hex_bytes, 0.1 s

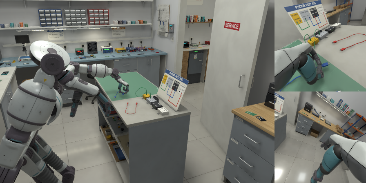R -201 423 801, 0 100 0, 99 0 12, 119, tips 21 -14 152, 30 130 154, 6 130 155. L -144 887 2110, -4 96 -29, -99 -1 10, 0, tips 24 -46 133, 28 -65 135, 9 -55 79. Base. Camera 1825, 0 38 93, 100 0 0

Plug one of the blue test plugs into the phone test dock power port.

800800800800800800000800800800800800800800800800800800800800800800FFF800800800800800800800800800800800800
